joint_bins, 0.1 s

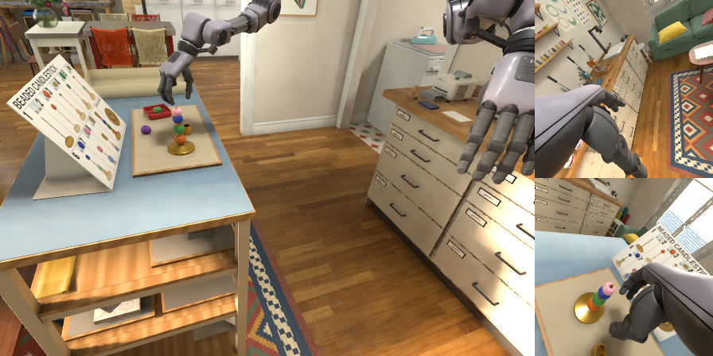R joints -11 12 97 3 -49 15, 417 -357 174, 0 0 -100, 98 -18 0, 50, tips 15 15 124, 23 80 126, 5 80 125, -11 40 63, -27 38 58. L joints 22 22 85 23 -70 -2, 593 425 333, 0 0 -100, -100 0 0, 96, tips 15 12 123, 26 -105 124, 5 -106 125, -16 -106 122, -40 -102 103. Torso joints 786. Base. Camera 1092 346 542, -72 -38 -58, -51 86 6

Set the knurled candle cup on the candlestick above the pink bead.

124 131 118 131 142 128 135 128 128 128 128 128 128 128 128 128 128 128 128 128 128 128 128 128 128 128 128 128 255 128 128 128 128 128 128 128 128 128 128 128 128 128 128 128 128 128 128 128
